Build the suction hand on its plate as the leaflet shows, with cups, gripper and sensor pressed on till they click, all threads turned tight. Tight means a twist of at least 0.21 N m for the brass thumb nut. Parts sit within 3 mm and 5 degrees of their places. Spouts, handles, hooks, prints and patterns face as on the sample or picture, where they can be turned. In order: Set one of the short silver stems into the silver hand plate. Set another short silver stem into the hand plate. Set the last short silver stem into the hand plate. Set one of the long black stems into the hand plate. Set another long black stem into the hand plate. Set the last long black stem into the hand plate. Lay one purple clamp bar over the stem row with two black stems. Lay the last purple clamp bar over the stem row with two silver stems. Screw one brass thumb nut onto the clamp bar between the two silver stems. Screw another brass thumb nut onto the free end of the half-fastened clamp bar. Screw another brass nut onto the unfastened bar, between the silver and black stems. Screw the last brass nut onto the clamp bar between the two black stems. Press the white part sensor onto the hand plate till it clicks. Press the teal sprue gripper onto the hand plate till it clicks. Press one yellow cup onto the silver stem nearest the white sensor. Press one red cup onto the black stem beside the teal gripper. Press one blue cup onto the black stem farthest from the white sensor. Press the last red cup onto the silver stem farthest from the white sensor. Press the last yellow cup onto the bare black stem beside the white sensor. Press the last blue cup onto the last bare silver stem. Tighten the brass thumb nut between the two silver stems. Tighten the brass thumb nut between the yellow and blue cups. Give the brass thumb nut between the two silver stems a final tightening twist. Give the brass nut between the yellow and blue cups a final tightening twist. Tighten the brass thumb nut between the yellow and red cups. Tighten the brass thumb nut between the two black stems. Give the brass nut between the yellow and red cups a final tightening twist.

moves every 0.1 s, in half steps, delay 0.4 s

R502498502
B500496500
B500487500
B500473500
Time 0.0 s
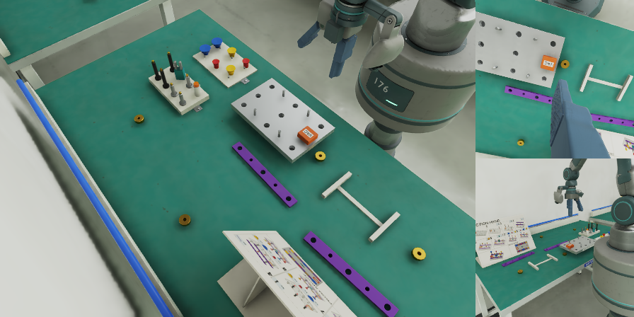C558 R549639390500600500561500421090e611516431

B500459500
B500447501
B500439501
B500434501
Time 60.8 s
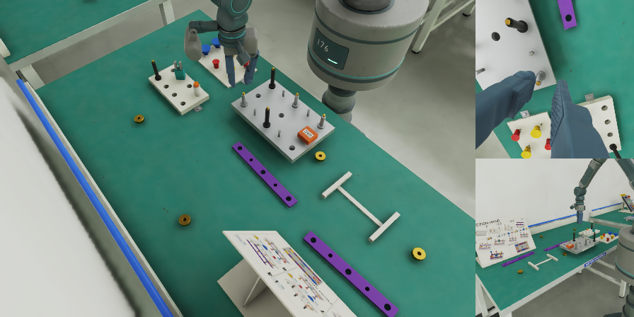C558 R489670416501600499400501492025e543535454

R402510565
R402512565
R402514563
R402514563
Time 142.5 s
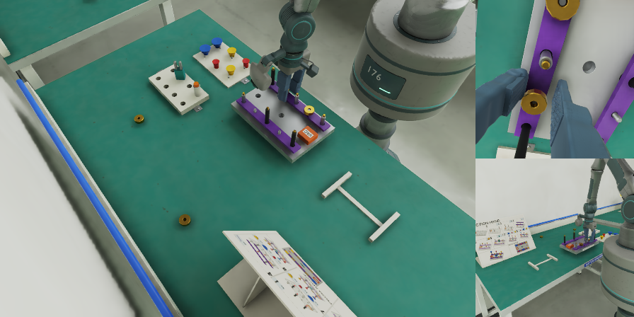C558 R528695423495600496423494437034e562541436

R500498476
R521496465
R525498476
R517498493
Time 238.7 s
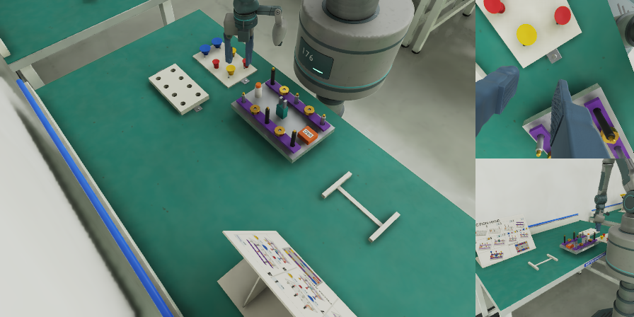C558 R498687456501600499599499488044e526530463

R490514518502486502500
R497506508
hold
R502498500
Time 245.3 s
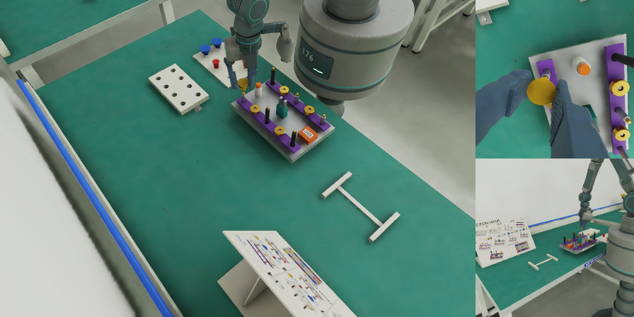C558 R500681423500600500599500516029e535530448

hold
hold
R502504502
R502508502
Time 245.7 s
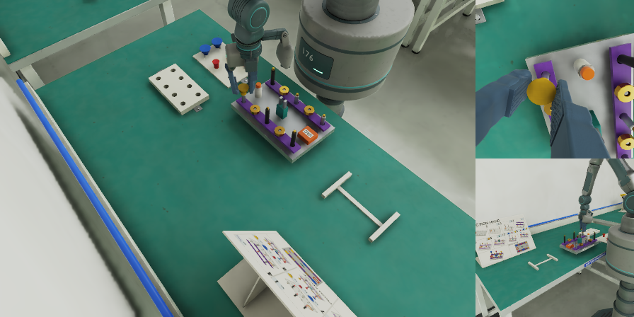C558 R501685423500600500599500516029e532533446

R502514502
R502518502
hold
R500516502
hold
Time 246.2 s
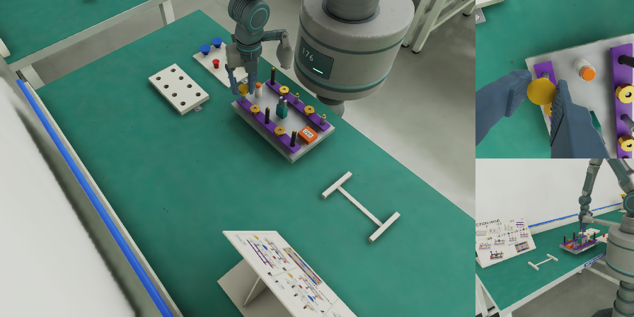C558 R501685423499600500599501516029e531533445

hold
R500510502
R500504502
R500500502
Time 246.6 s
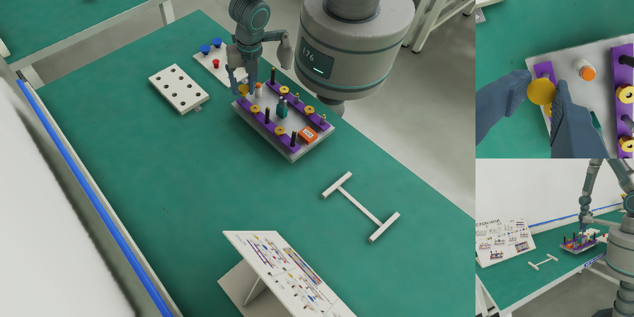C558 R501686423499600500599501516029e531534445

R500494502
hold
hold
hold
R502496502498500502511
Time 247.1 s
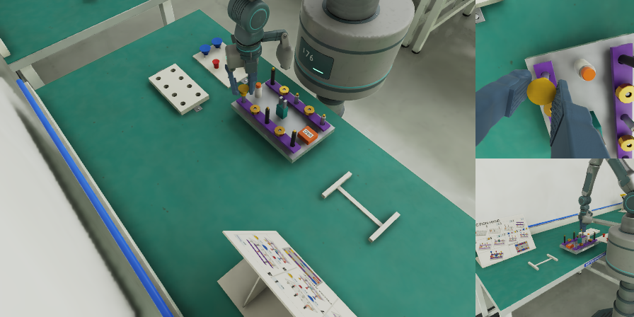C558 R501686423500600500599500516029e531534445

hold
R504498501
R505498503500500500500
hold
R502498502
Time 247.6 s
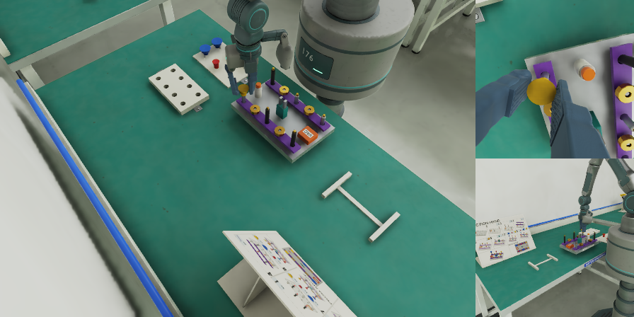C558 R501686423500600500599500516029e531534445

hold
hold
hold
R502498502
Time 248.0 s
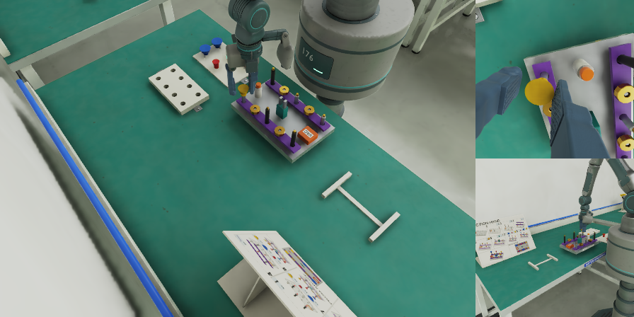C558 R501686423500600500599500516041e531533445

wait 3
R502488502
R502476502
R502464502
R501460508
R502468524500496500500
R502480542500494500496
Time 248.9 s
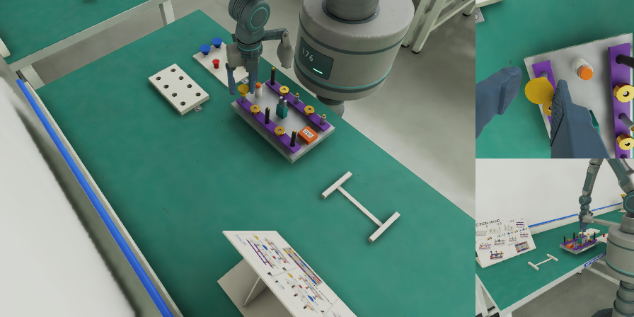C558 R501684423500600500599500516041e532533446

R502496568500492500500
R501508589500492500500
R501520603500492500500
R502526607502492502500
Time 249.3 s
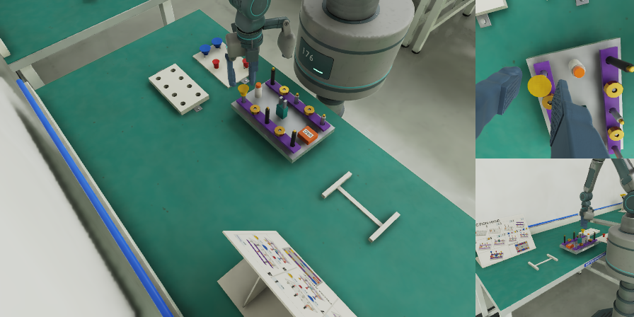C558 R501678426500600500598500518041e536529450

R504532609502492502500
R504534609502492500500
R504538607502494500500
R501538603502494502500
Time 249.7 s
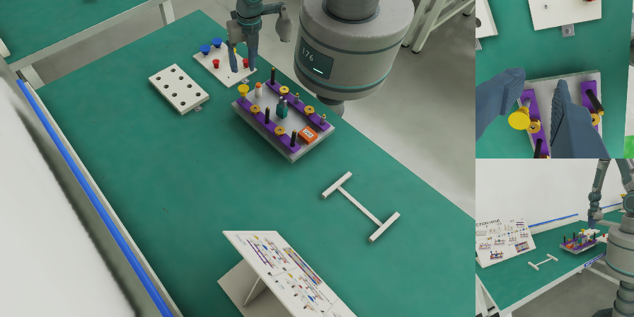C558 R502680443500600499597500523037e534527458

R503536590502492502500
R503532572502492500500
R503524548502494500500
R502518530
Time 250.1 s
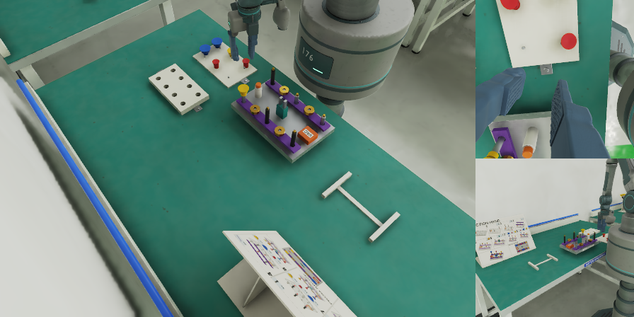C558 R502688465500600499596500528037e525530468

R502508514
hold
hold
hold
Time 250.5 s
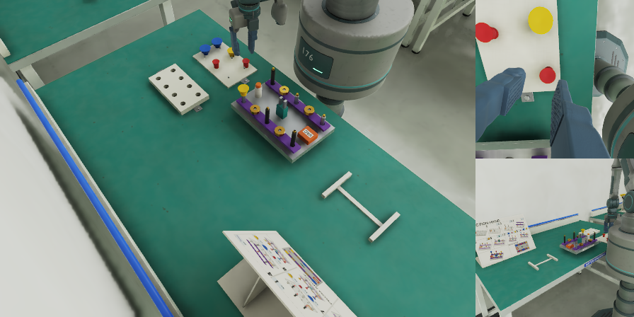C558 R502694478500600500595500533037e517535478

hold
hold
hold
R504498497
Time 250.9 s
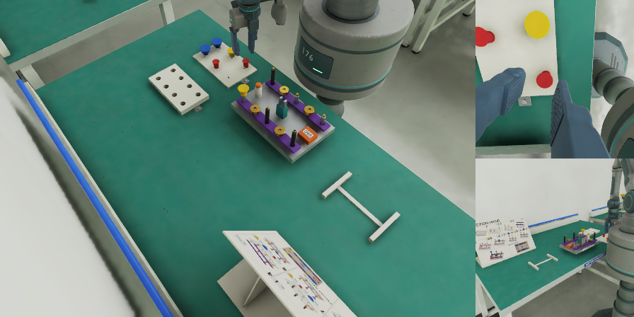C558 R502695479500600500595500533037e515536479

hold
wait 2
R502508500
R504520497
R505536495
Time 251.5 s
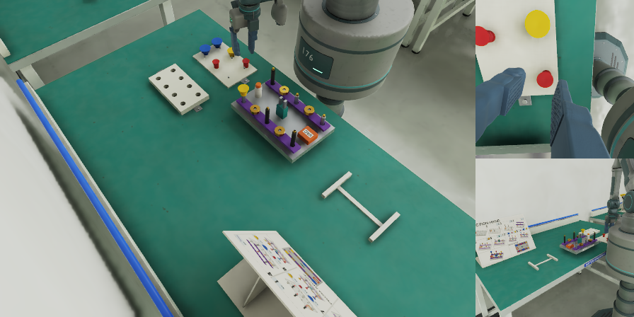C558 R502695479500600500595500533037e515536479

R505544495
R503540495
R500528498
R500518498
R500514500
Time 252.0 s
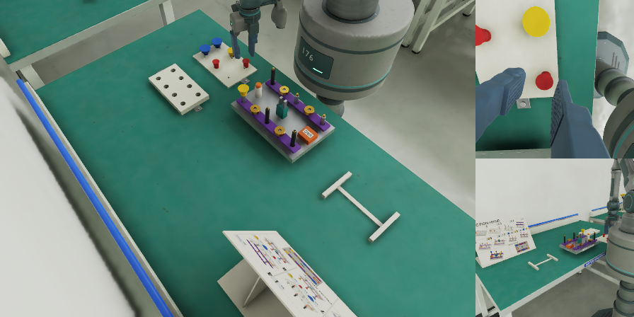C558 R503699478500600500595500533037e511540478

R502508500
R502502500
hold
R502498500500498500464
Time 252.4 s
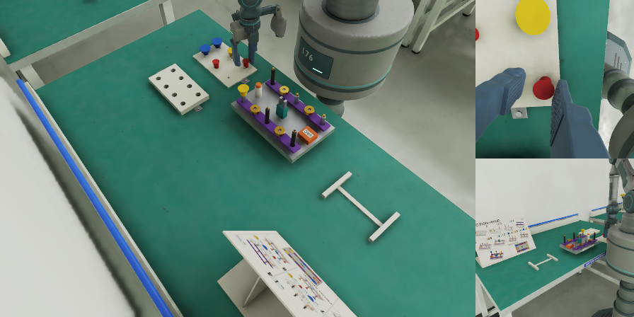C558 R502706478500600500595500532037e505546477

hold
hold
hold
hold
hold
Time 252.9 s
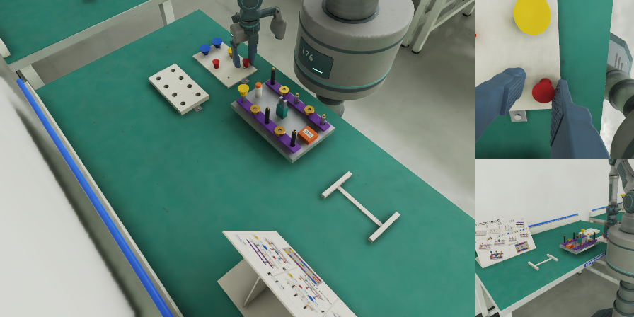C558 R502707478500600500594500533037e504548477

R504486499
R504474497
R504458489
R507446477
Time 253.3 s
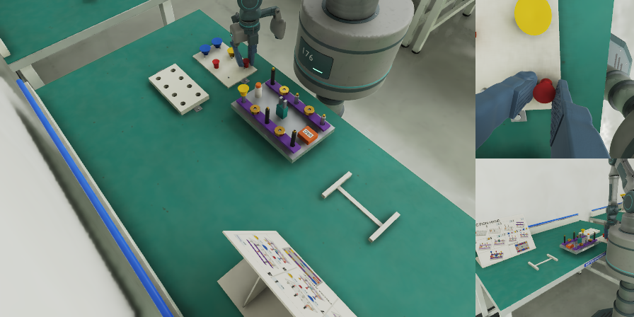C558 R502707478500600500594500533023e504548477

R513436452
R518434427
R521438408500500500500
R520440400
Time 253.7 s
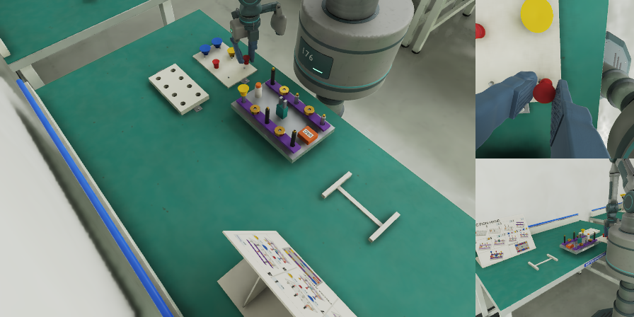C558 R503702476500600500594500533023e508544477

R523446396
R525450393
R524454391
R524456391
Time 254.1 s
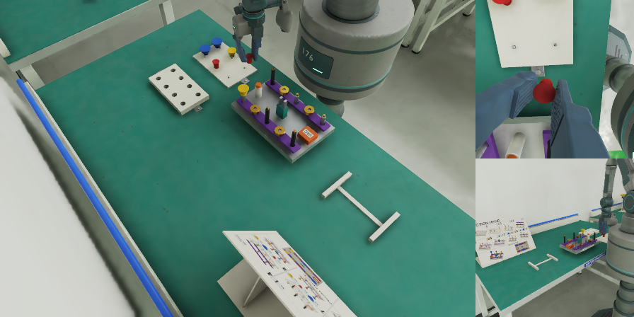C558 R505689462500600501594500533023e522533468

R524458389
R524460389
R522464390
R522466392496500499500
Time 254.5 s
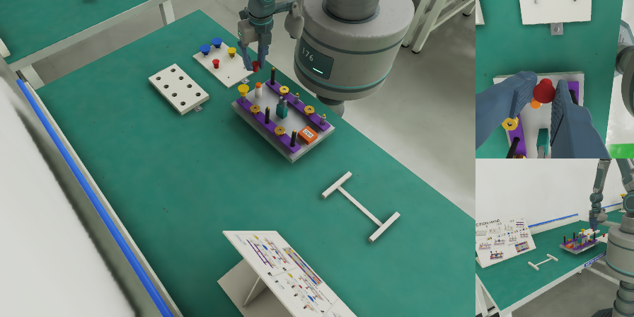C558 R509680440499600501594500533023e537526457

R520472404
R518478418
R512488444
R507496465
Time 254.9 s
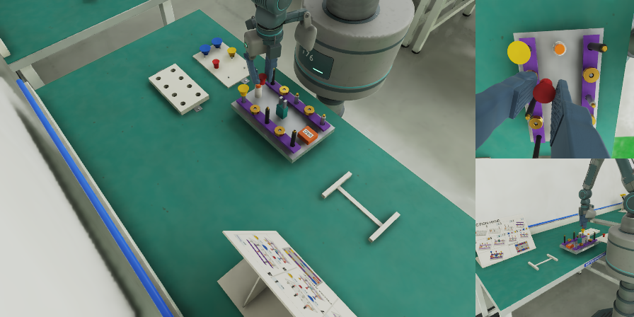C558 R514672418499600501594500533023e546524450

R504500485
R501498496
hold
hold
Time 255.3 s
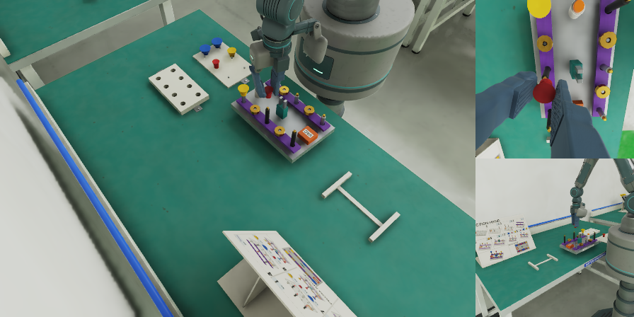C558 R517669403500600500594500533023e550525445

hold
hold
hold
R501498504
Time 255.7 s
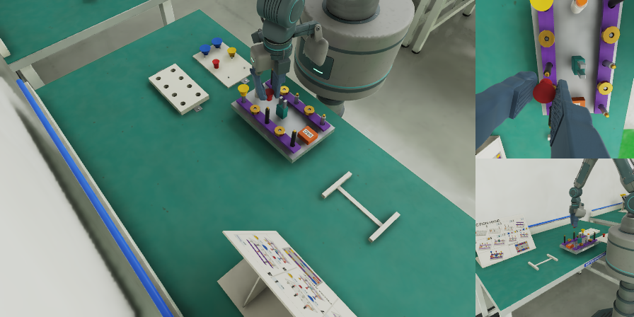C558 R517669402500600500594500533023e550525444

hold
hold
R500498502
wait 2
R500506502
R500516502
R500530502
R500536502
R500532502
R500524502
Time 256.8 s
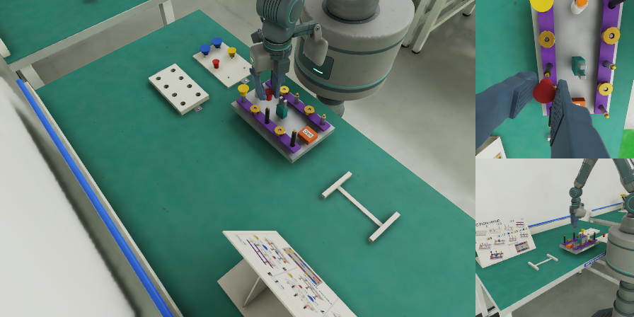C558 R517669402500600500594500533023e550525444

R500516502
R500512502
hold
hold
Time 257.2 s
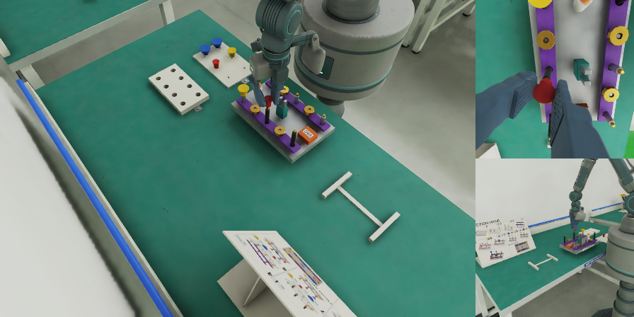C558 R516676402500600500594500533023e546529439

hold
hold
R500504502
R500508502
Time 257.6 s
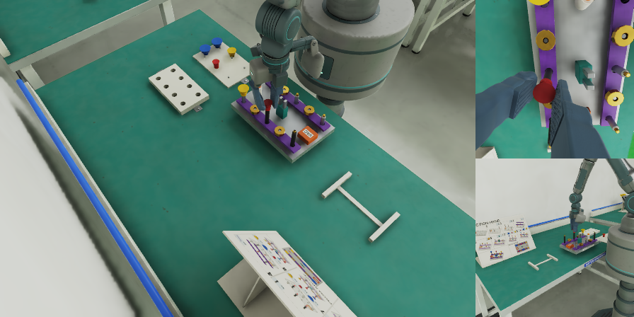C558 R516679402500600500594500533023e545530438

R502514502
R502518502
hold
R500516502
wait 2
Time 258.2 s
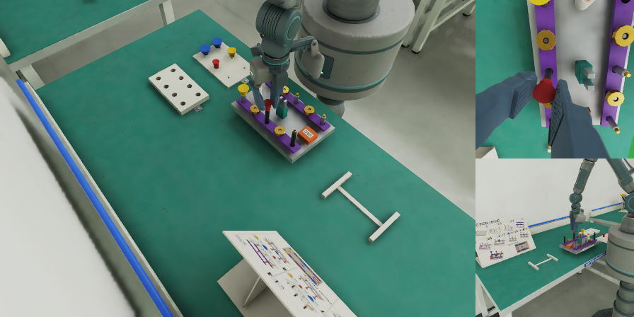C558 R516679402499600499594501533023e545530437

R500512502
R500506502
R500500502
R500494502
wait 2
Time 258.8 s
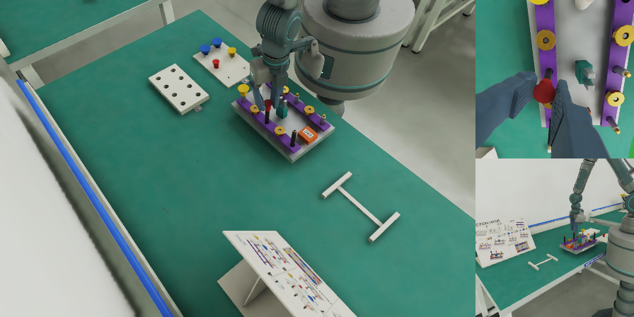C558 R516679402500600499594500533023e545531437

hold
R500496502500500502511
R503498504
hold
R505498503
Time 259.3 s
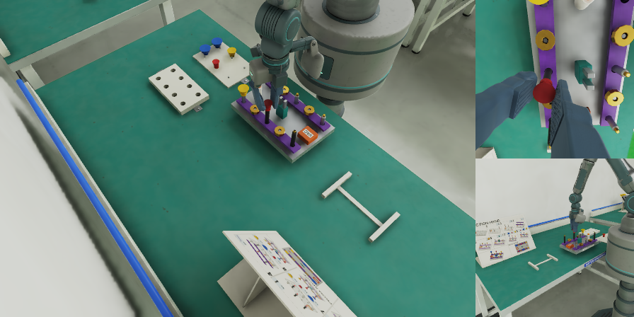C558 R516679402500600500594500533023e545531437

hold
hold
hold
R503488504
